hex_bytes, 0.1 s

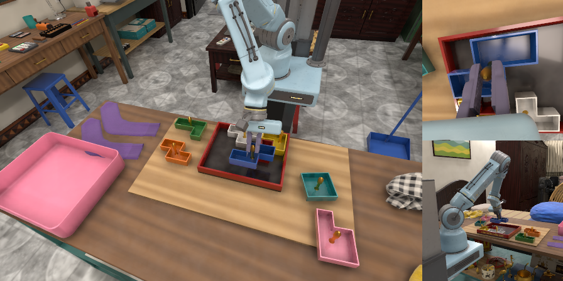R 77 507 444, -12 86 -49, -96 2 28, 13. Base. Camera 625, -6 72 69, 100 8 0

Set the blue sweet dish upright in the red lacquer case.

7F382D83F800800800E66800800800
